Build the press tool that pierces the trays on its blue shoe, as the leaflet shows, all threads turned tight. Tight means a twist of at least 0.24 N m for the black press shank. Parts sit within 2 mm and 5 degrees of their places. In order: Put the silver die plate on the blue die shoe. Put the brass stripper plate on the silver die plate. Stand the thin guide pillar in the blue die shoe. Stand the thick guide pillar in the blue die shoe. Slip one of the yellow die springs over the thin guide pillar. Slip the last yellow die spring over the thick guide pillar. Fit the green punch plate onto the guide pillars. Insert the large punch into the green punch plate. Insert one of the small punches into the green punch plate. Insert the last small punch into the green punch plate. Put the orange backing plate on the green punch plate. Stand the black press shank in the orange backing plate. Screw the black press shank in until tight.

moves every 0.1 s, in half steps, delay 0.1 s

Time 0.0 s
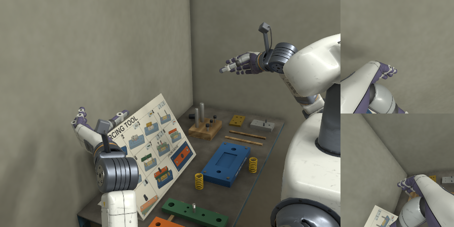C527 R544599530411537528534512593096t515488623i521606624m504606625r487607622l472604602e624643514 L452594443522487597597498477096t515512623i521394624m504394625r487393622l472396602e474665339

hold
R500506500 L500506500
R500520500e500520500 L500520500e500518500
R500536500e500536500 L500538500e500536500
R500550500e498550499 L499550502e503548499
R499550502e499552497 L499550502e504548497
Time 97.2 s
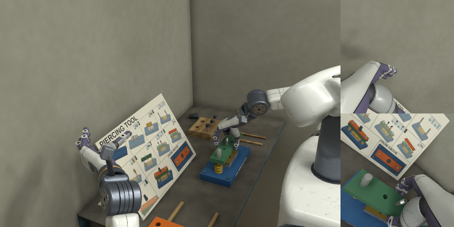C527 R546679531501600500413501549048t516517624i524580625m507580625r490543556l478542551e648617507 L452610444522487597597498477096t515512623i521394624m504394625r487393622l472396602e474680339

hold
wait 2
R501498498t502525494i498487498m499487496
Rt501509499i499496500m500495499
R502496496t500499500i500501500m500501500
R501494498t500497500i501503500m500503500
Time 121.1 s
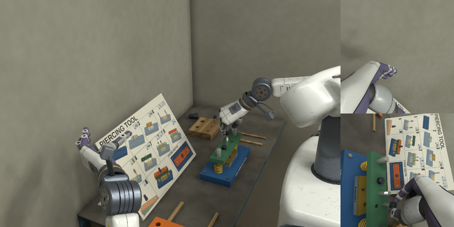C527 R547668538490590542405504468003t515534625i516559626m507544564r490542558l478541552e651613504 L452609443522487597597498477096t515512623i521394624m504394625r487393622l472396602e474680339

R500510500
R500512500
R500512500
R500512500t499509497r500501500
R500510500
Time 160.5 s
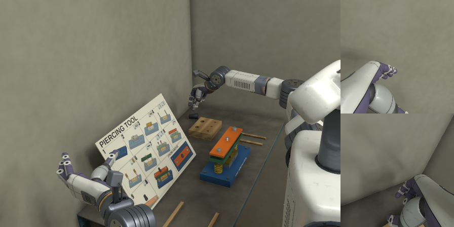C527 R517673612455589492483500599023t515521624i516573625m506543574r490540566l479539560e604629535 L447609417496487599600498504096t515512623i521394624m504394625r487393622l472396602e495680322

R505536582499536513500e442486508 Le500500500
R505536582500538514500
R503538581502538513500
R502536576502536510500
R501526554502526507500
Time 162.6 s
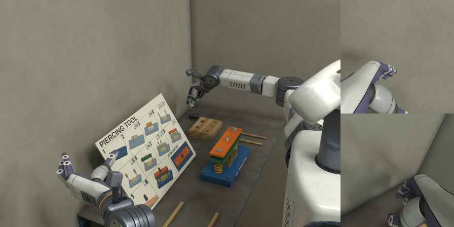C527 R513667604460592495484499599023t515521624i516573625m506543574r490540566l479539560e605629535 L447609417496487599600498504096t515512623i521394624m504394625r487393622l472396602e495680322

R482450397502466483500
R482448394504464482500
R482450397505464483500
R479450394505464483500
R479452392507464484500
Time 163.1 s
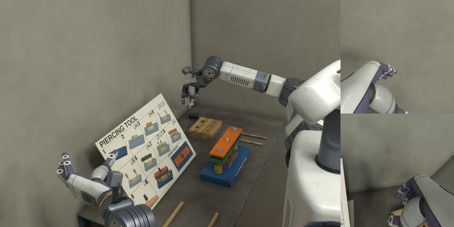C527 R509654578477597490456499590023t515521624i516573625m506543574r490540566l479539560e607630534 L447609417496487599600498504096t515512623i521394624m504394625r487393622l472396602e495680322

R479454392508464483500
R481460390510464484500
R481466390510464484500
R479472389511464486500
R481476390512464487500
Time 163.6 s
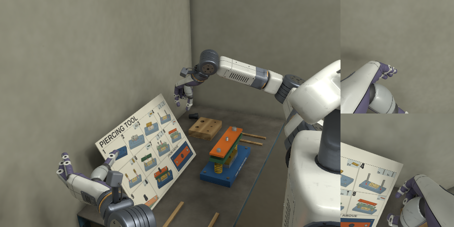C527 R504643547495600495428499570023t515521624i516573625m506543574r490540566l479539560e602626535 L447609417496487599600498504096t515512623i521394624m504394625r487393622l472396602e495680322

R481482390512466487500e472470501
R482486389514464488500
R483488387513464490500
R483492390514466491500
R482492389515466493500
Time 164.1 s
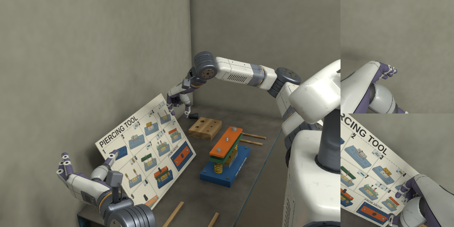C527 R500639519504600508410500545023t515521624i516573625m506543574r490540566l479539560e593618535 L447609417496487599600498504096t515512623i521394624m504394625r487393622l472396602e495680322

R482492389515464493500e449454493
R483492387517464494500e443448487
R485490386517464494500e439444483
R485492389517466497500
R485490389517466497500
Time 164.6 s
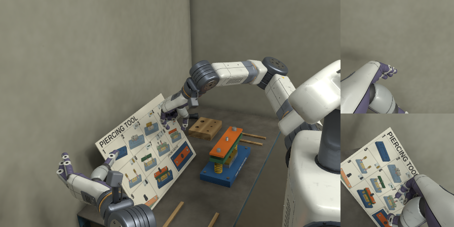C527 R496637494504597523402500518023t515521624i516573625m506543574r490540566l479539560e578605532 L447609417496487599600498504096t515512623i521394624m504394625r487393622l472396602e495680322

R486492393517466500500
R486492401514468500500
R490494427511476500500e453462471
R493496452507484501500e471472478
R497498477503492500500
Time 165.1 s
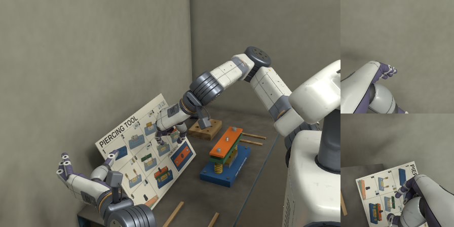C527 R493635471497593537400500492023t515521624i516573625m506543574r490540566l479539560e563595525 L447609417496487599600498504096t515512623i521394624m504394625r487393622l472396602e495680322

hold
hold
hold
hold
R503502514497504500500
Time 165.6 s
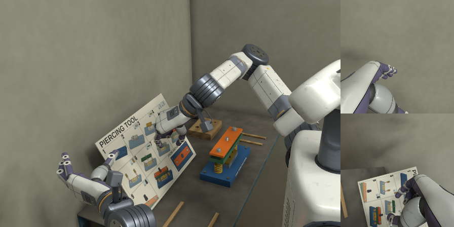C527 R492635469497593537401500490023t515521624i516573625m506543574r490540566l479539560e563594524 L447609417496487599600498504096t515512623i521394624m504394625r487393622l472396602e495680322

R505502532494510500500
R508504563489520500500
R510506587483526500500
R514510604480532500500
R515510611482534502500
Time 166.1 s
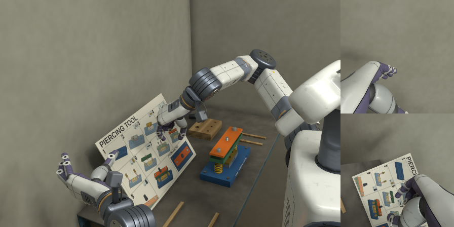C527 R495637488503597525401500511023t515521624i516573625m506543574r490540566l479539560e574604531 L447609417496487599600498504096t515512623i521394624m504394625r487393622l472396602e495680322

R515508611483532503500e573548522
R515508611482532505500
R517508610480534506500
R515510611480534506500
R517510610482534507500
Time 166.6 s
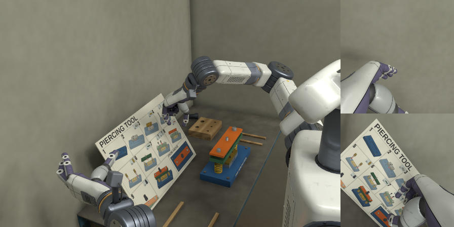C527 R499639513503600508407500536023t515521624i516573625m506543574r490540566l479539560e591617535 L447609417496487599600498504096t515512623i521394624m504394625r487393622l472396602e495680322

R515510611483534509500
R517510610485534510500
R517512610485534510500
R519516610485534510500
R519520610485534513500
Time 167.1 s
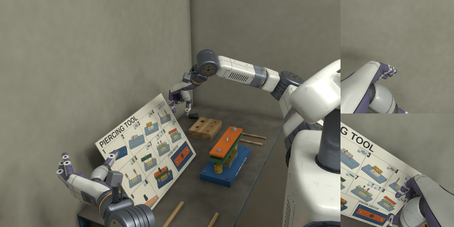C527 R503642541495600493422501562023t515521624i516573625m506543574r490540566l479539560e602625535 L447609417496487599600498504096t515512623i521394624m504394625r487393622l472396602e495680322

R519526610486534514500
R518532609488532516500
R518538606489532514500
R518544606490534516500
R518546603490534516500
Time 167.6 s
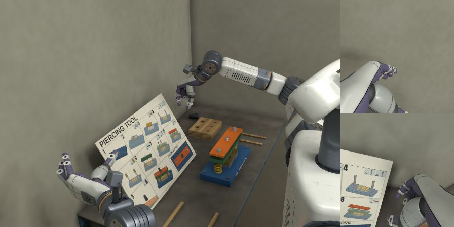C527 R507652571477596485446500584023t515521624i516573625m506543574r490540566l479539560e608629534 L447609417496487599600498504096t515512623i521394624m504394625r487393622l472396602e495680322

R518550603492532517500
R518550600492532517500e506510497
R519552601493532519500e499508499
R516550599495532517500
R516552599496532518500
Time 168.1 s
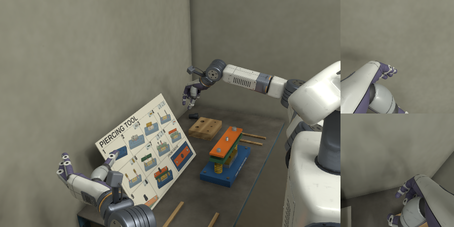C527 R511665597459590487471501596023t515521624i516573625m506543574r490540566l479539560e608631534 L447609417496487599600498504096t515512623i521394624m504394625r487393622l472396602e495680322

R516552599496532518500
R516552599498532520500
R515552600499532518500e453486508
R515552600499532518500e441484507
R515550594502532518500e429492507 Le504496496
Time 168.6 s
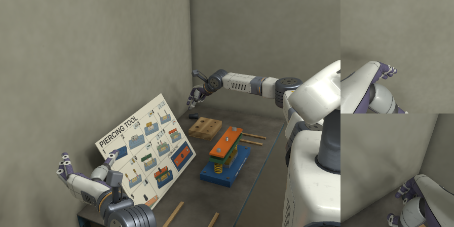C527 R515676621444583497496501600023t515521624i516573625m506543574r490540566l479539560e598628536 L447609417496487599600498504096t515512623i521394624m504394625r487393622l472396602e496679322

R512546586503530517500
R509536566502524513500
R504524545500514508500
R500512520502506504500
R499504507
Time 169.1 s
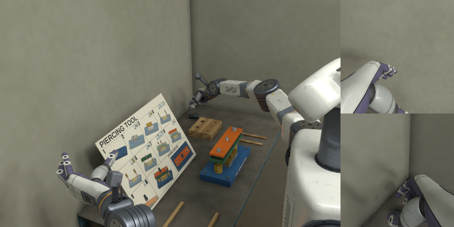C527 R517684636436577508513500599023t515521624i516573625m506543574r490540566l479539560e584632536 L447610417496487599600498504096t515512623i521394624m504394625r487393622l472396602e496679322

R497500500500502500500
hold
hold
hold
hold
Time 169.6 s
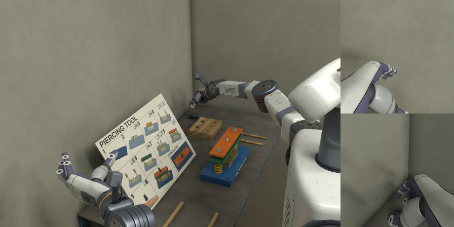C527 R517684636436577509514500599023t515521624i516573625m506543574r490540566l479539560e583632536 L447609417496487599600498504096t515512623i521394624m504394625r487393622l472396602e496679322

hold
hold
R500498500
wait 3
R500498492500494497500
R501496482498488496500
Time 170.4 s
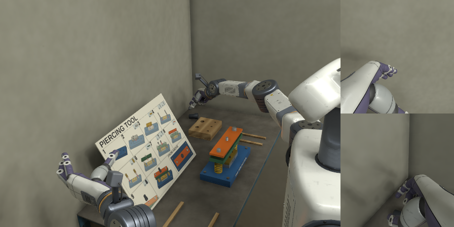C527 R517684635437577508512500599023t515521624i516573625m506543574r490540566l479539560e584631536 L447609417496487599600498504096t515512623i521394624m504394625r487393622l472396602e496679322

R502488469500480492500
R505484457500474489500
R503482448500468486500
R504482443501466484500
R503480442502464483500
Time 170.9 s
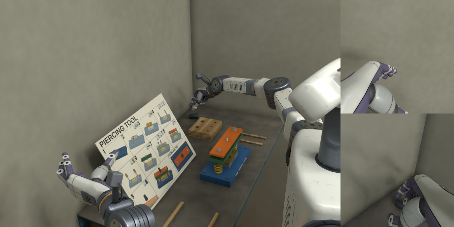C527 R518680622447584493486500599023t515521624i516573625m506543574r490540566l479539560e595629536 L447609417496487599600498504096t515512623i521394624m504394625r487393622l472396602e496679322

R503480442502464483500
R502480441504464484500
R503482442504464484500
R503482442505464486500
R502480441505464486500e527510495
